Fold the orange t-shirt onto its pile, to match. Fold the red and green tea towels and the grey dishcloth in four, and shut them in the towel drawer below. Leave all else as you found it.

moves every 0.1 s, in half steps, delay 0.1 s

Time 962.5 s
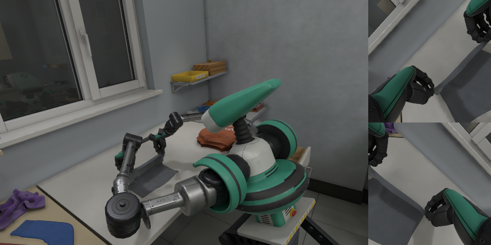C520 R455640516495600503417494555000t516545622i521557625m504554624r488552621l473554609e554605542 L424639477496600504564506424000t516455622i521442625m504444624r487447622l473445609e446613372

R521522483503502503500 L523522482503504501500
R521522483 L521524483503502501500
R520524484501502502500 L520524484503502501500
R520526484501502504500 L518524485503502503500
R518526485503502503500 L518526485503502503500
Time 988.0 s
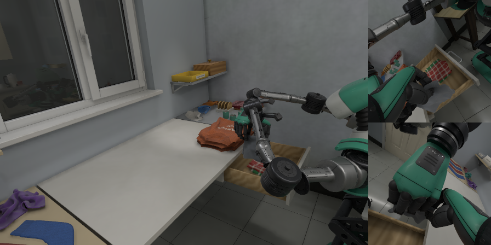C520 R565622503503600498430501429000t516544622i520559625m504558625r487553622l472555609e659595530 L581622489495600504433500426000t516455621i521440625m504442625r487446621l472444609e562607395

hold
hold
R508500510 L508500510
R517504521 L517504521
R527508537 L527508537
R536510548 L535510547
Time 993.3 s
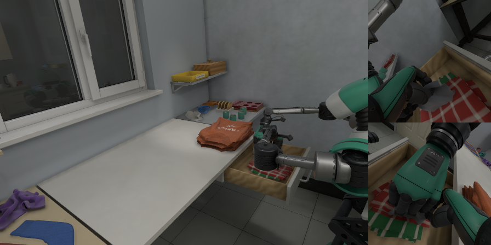C520 R607670561512599507431513429000t517543622i522558626m504558625r487553622l472555609e696617558 L623671548503599515434513427000t517455621i521440625m504442625r487446621l472444609e569621447

R483508479506500493500t502523489i498483493l500499500 L483508479506500493500
R483508479507500495500 L483508479508500493500
R483510479507500495500 L482510477506500493500
R483510479508500493500 L483512479506500493500
R484512480506500493500 L484514480506500493500
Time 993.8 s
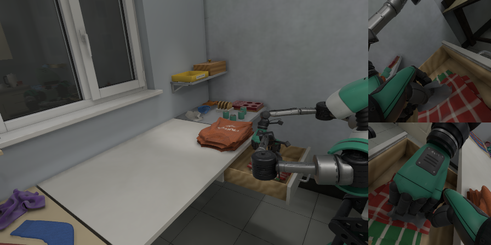C520 R603673556517598513432522430000t516543622i521558626m504558625r487552622l472554609e690617556 L618673542509597521435522427000t517454621i521440625m504442625r487446621l472444609e565626438

R484512480506500493500 L486514480506500493500
R486514480506500493500 L486514480506500493500
R486514480507500495500e475492490 L486514480507500495500
R486516482507500495500 L486516482507500495500
R487516483507500495500 L487518483506500493500
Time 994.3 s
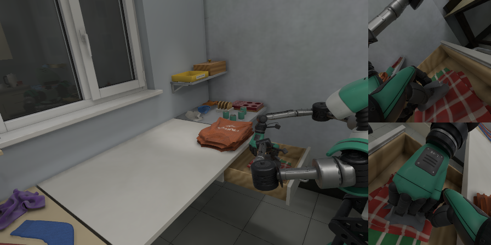C520 R599677551523596519433529432000t516543622i521558626m504558625r487552622l472554609e684616553 L615677538514595527436529429000t517454621i521440625m504442625r487446621l472444609e563631429

R487520483506500493500 L487520483506500493500
R487520483506498493500 L489522483505500496500
R488520485507500495500 L490522485507500495500
R491522487507500495500 L491522487506500493500e500518478
R491520488507500495500 L491522488506500493500
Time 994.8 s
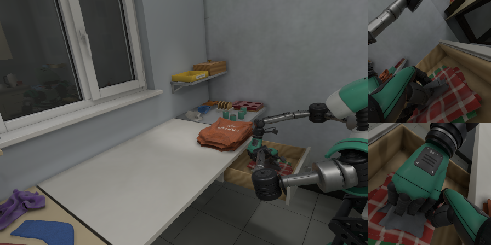C520 R596682547528593524435537434000t516543622i521558626m504558625r487552622l472554609e678617550 L612682534519593532438537431000t517454621i521440625m504442625r487446621l472444609e563637423

R494518490506500493500 L492520490507500495500
R495514493 L495514493505500496500
R496510495503500497500 L498510494503500497500
R499504498
hold
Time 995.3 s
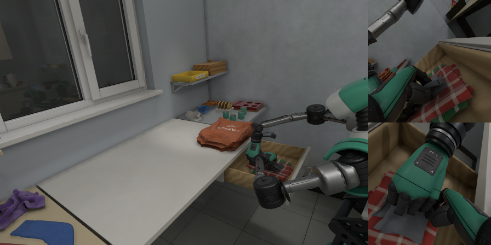C520 R594686546532591528436542435000t516543622i521558626m504558625r487552622l472554609e675618548 L610686532523591536440542432000t517454621i521440625m504442625r487446621l472444609e564641419

hold
R500500500
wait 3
R499498498
L499500498
R497500497 L498500494
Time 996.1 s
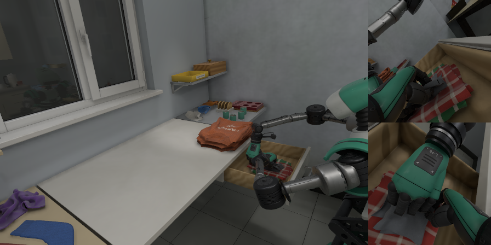C520 R594686545532591528436542435000t516543622i521558626m504558625r487552622l472554609e674618548 L610686532523591536440542432000t517454621i521440625m504442625r487446621l472444609e564641419

R495500493 L495500493502500499500
R495500491502500499500 L495498491
R495498491 L493498492
R493500492 L492498490
R492500490499500498500 L492500490
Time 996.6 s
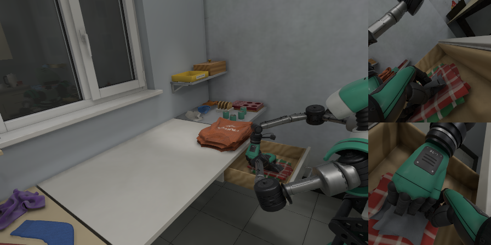C520 R593686544532590528436543436000t516543622i521558626m504558625r487552622l472554609e673618547 L609686530523590537440543433000t517454621i521440625m504442625r487446621l472444609e563641417

R492500490 L494500490501500497500
R494498490 L495500491
R495500493502500499500 L495500493
L496500495
R499500498
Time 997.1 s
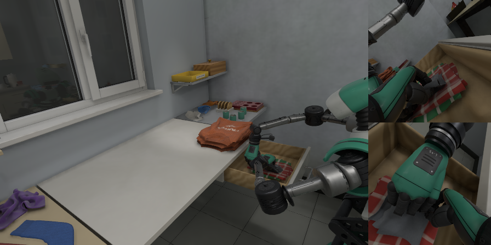C520 R591686542533590529437544436000t516543622i521558626m504558625r487552622l472554609e671619546 L607686528524590537440544433000t517454621i521440625m504442625r487446621l472444609e564642414

R499498498
hold
hold
hold
hold
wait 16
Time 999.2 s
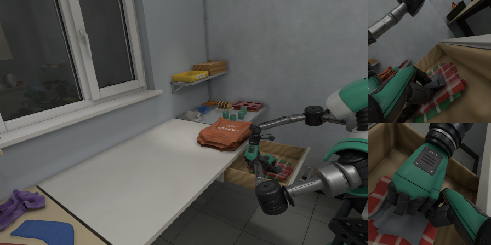C520 R591686542533590529437544436000t516543622i521558626m504558625r487552622l472554609e671619546 L607686528524590537440544433000t517454621i521440625m504442625r487446621l472444609e564642414

hold
hold
hold
hold
hold
hold
hold
hold
hold
hold
hold
hold
hold
hold
hold
hold
hold
hold
hold
hold
hold
hold
hold
hold
hold
Ll500501500
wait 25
R500496500 L500494500
R500492500m500493497 L500492500t501480490i499516494
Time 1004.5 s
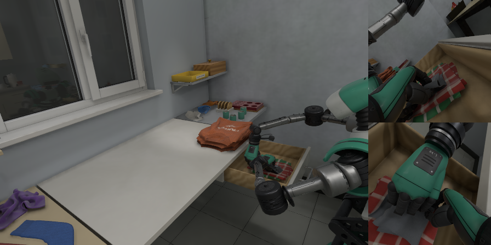C520 R591686542533590529437544436000t516543622i521558626m504558625r487552622l472554609e671618546 L607686528524590537440544433000t517455621i521440625m504442625r487446621l472445609e564642414

Rt501513494i500490496m500497498r500504500l500505500 L500492500t500489495i499510496m500503498r500496501l500496501
Rt499495500i500502499m500506500r500511500l499509501 Lt499508501i500499499m500494500r500491500l499490501
Rt499482502i500511500m500512501r500514500l500515500 Lt498520503i500491500m500488501r501486500l499486500
Rt499479502i500513500m500512501r501510500l500509500 Lt498523503i501489501m501488501r501491500l500488499
Rr500509500l500510499 Lr500492500l501493499
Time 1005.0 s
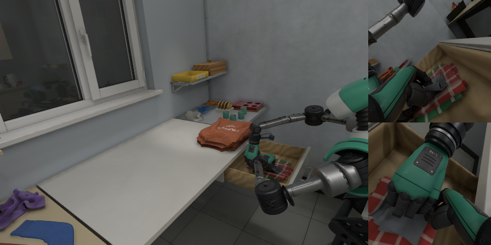C520 R591685542533590529437544436023t515529624i521567625m504568626r487565621l472567610e671618546 L607685528524590537440544433023t515471624i521433625m504432626r488433622l471432609e563641414

Rt500494501i500504500m500502500l500506500 Lt500507500i500497500m500498500l501496500
Rt500499500 Lt500501500
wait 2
L501498497
R498494494 L498494494
R495488491 L495488491
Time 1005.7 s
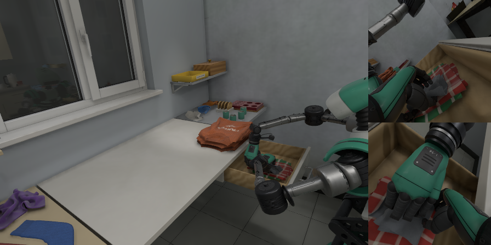C520 R591685542533590529437544436032t515523624i521571625m504570626r487571622l472573610e670618546 L607685528524590537440544433032t515477624i521430625m504430626r487430621l472427609e563641414

R491478487e491484493 L489480487
R487472483 L487474483
R484464480499500503500 L486466480498500501500
R483460479497500503500 L486460480497500503500
R487456483495500504500 L486456486495500504500
